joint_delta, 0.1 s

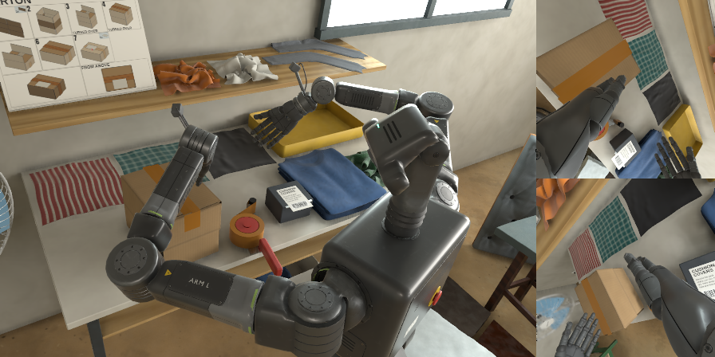R joints 119 62 -112 98 116 -46 108, 548 -221 1137, 22 94 -27, 53 -35 -77, 30, tips 57 103 74, 27 143 97, 5 154 102, -18 145 98, -40 123 85. L joints 84 26 -66 95 71 -67 145, 552 -61 1130, 17 -94 -30, -55 -34 76, 29, tips 55 -104 74, 27 -145 95, 4 -151 106, -18 -148 94, -40 -124 84. Torso joints 304. Base. Camera -177 645 1805, 48 -64 -60, -74 -66 10

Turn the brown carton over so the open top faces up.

R500498499500499500501499t497501500i501500500m500500500r500500500l500500500 L499501501499501501498499t500500500i500500500m500497496r500500500l500500500 B509546484
